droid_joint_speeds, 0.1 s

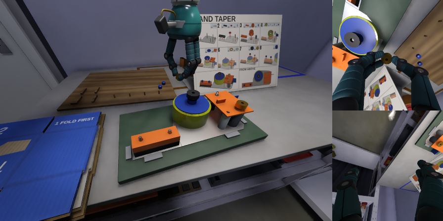R joints 96 86 -66 141 93 -91 8, 344 -250 275, 32 -12 -94, 35 94 0, 126, tips 0 -75 146, 12 74 147, -12 74 147. L joints 90 52 -84 91 -85 78 129, 491 158 128, 0 0 -100, 31 95 0, 16, tips 0 17 145, 12 -16 146, -12 -16 146. Torso joints 487. Base. Head 28 40. Camera 183 40 254, 68 36 -64, 47 -88 0

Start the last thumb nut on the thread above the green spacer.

[0.00, 0.00, 0.00, 0.00, 0.00, 0.00, 0.00, 0.00, 0.000, 0.000, 0.000, 0.000, 0.000, 0.000, 0.000, 0.000, 0.000, 0.23, -0.68, 0.02, -0.51, 0.06, 0.14, 1.40, 0.99, 0.000, 0.000, 0.000, 0.000, 0.000, 0.000, 0.000, 0.000, 0.000, 0.000, 0.000, 0.000, 0.00, 0.00, 0.00]
